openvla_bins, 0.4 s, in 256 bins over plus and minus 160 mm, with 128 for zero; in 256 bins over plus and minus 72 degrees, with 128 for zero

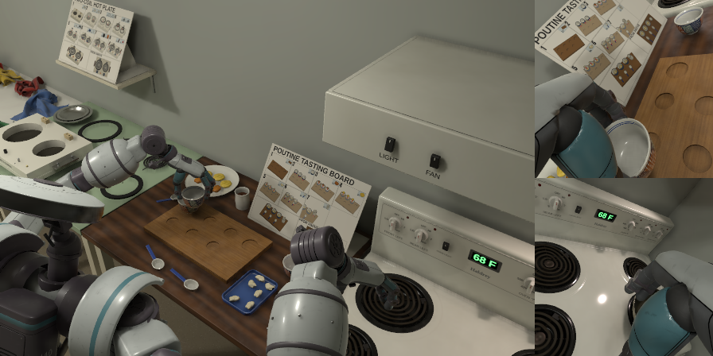R 207 293 1172, 1 82 57, 97 -15 20, 119, tips 21 -14 152, 30 130 154, 6 130 155. L -265 58 1832, 1 82 57, -100 6 -8, 72, tips 22 -10 153, 34 -101 155, 9 -102 155. Camera 1248, -1 -81 -58

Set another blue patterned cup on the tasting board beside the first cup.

128 128 128 128 128 128 255 128 128 128 128 128 128 128 128 128 162 155 139 128 128 128 122 128 128 128 128 128 128 128 128 128
